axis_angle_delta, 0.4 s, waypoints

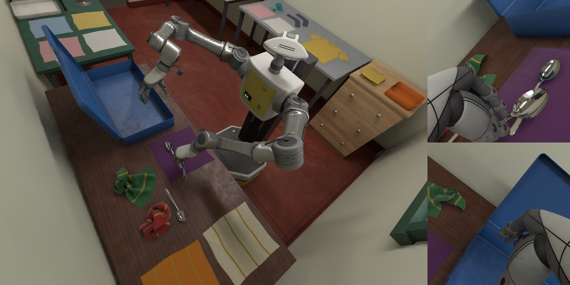R 649 -218 1044, 0 0 -100, 100 0 0, 104, tips 9 -10 133, 25 112 135, 7 113 135, -11 113 131. L 665 73 852, -1 0 -100, -89 45 1, 2, tips 17 -41 134, 26 -59 135, 6 -59 135, -11 -46 60. Base. Camera 905 474 1776, -40 -36 -84, -81 58 14

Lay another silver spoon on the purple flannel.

right position: 0.0 0.0 0.0
left position: 0.6 -5.4 -1.4; rotation: 0.02 -0.01 1.00 12.6; gripper: 0.0; thumb: -0.1 -1.0 -0.4; index: -0.1 0.5 -0.2; middle: -0.1 0.4 -0.2; ring: 0.0 0.0 0.0
base: 0.0 0.0 0.0
